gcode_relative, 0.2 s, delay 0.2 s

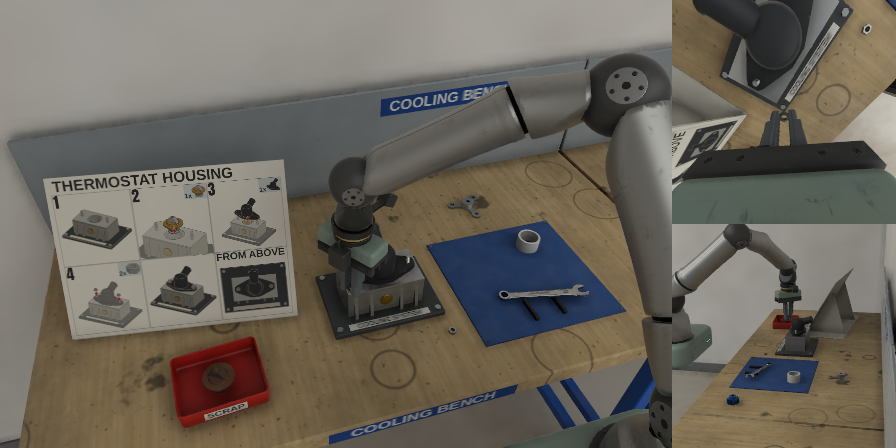R 456 293 968, 0 1 -100, -80 -60 0, 12. Camera -142 477 1657, 73 -19 -66, -26 -96 -1

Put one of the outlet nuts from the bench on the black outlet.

G91 G1 X21.1 Y-5.5 Z-2.7 A0.0 B-0.4 C15.8 S0.0
